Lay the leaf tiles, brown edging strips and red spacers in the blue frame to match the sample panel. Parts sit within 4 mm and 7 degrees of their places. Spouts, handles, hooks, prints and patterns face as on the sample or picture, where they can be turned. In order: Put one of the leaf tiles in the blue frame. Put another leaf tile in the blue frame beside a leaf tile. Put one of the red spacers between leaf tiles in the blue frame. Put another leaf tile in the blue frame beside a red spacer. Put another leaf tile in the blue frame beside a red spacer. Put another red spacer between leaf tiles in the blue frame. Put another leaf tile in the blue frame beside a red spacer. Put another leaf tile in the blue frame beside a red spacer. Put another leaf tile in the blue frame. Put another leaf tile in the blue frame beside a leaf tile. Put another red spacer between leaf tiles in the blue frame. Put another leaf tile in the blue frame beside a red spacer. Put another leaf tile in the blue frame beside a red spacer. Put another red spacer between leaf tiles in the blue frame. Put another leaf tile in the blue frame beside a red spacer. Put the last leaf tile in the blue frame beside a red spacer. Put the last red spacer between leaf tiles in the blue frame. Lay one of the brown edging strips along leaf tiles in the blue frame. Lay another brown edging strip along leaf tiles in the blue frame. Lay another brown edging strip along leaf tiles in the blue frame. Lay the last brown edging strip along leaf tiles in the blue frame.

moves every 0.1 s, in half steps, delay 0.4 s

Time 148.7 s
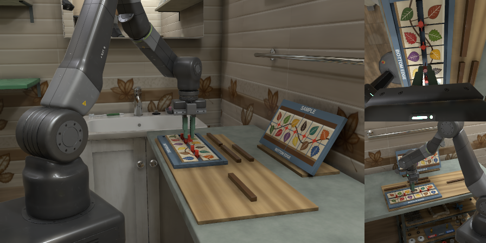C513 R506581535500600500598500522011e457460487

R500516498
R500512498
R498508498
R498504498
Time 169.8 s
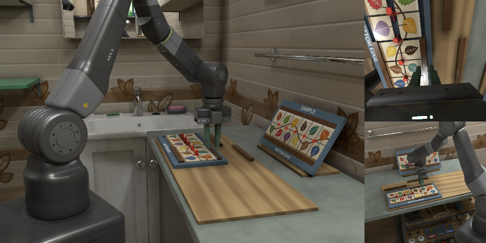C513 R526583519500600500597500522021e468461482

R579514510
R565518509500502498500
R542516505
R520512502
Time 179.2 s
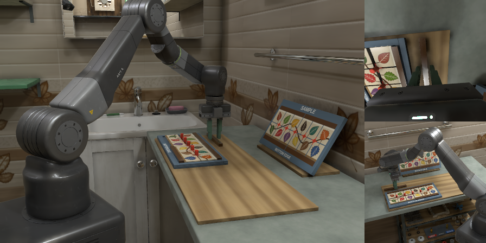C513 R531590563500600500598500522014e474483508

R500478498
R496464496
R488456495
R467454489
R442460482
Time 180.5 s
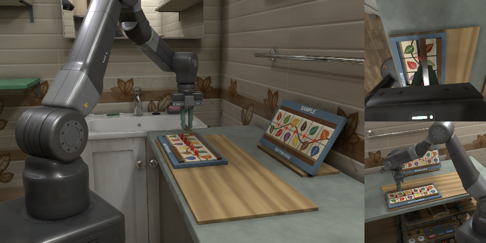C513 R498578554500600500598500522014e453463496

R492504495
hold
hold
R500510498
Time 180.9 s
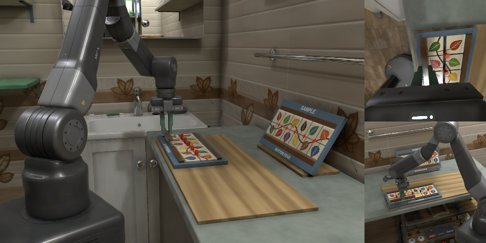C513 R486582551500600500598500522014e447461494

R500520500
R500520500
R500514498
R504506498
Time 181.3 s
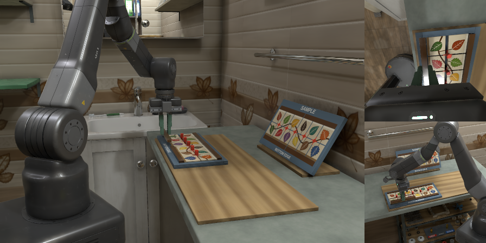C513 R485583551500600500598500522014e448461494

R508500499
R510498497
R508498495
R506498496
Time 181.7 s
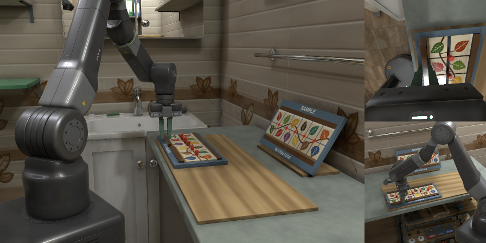C513 R486587551500600500598500522014e448463497

R504498496
R504500498
R502504498
R500506498
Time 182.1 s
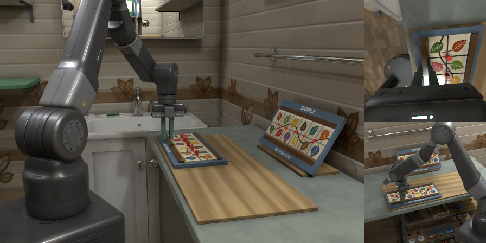C513 R487587551500600500598500522014e449463497

R498504498502500498510
R498500498502500500507
hold
R500498498500500500500
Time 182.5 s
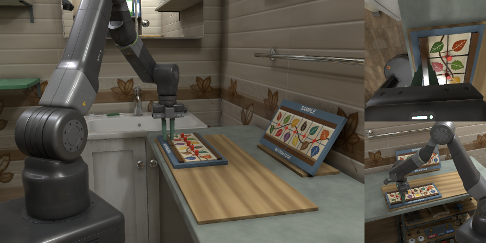C513 R488588551500600500598500522014e450463497

hold
hold
hold
hold
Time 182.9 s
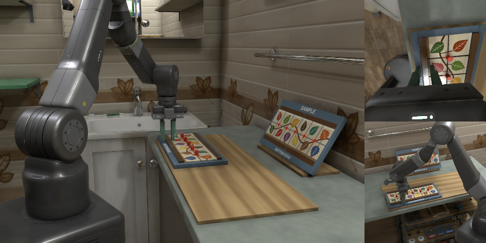C513 R488588551500600500598500521024e450463497

R500482496
R498462496500500500540
R493434492500500500540
R487410487500500500540
R476394478500500500540
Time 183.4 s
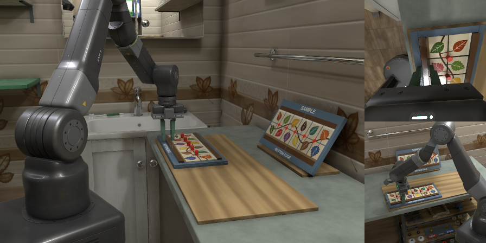C513 R488587551500600500598500522021e449463497

R470396472500500500540
R472418476500500500523
R479446482
R487472489
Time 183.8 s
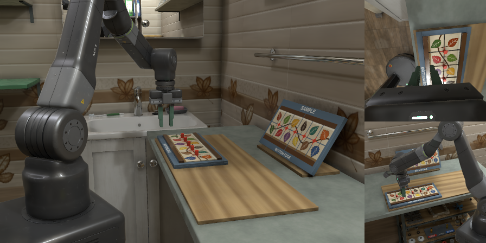C513 R485568548500600500598500522047e444455485

hold
hold
hold
hold
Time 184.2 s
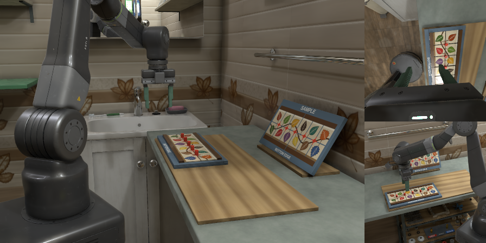C513 R480555544500600500598500522070e439450475

hold
hold
hold
hold
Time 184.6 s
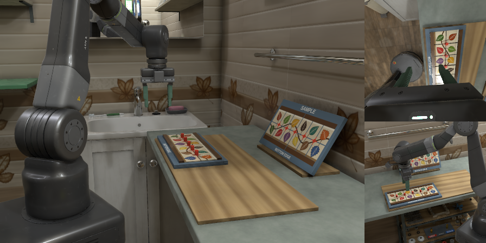C513 R480555544500600500598500522070e439450475

hold
hold
hold
hold
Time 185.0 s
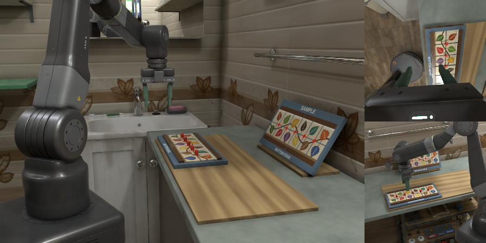C513 R480555544500600500598500522070e439450475

hold
hold
hold
hold
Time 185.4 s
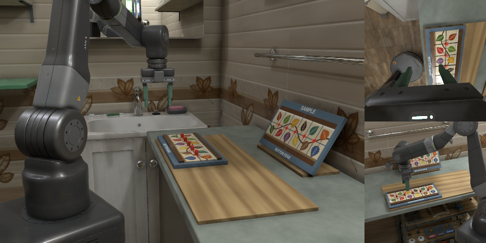C513 R480555544500600500598500522070e439450475

done
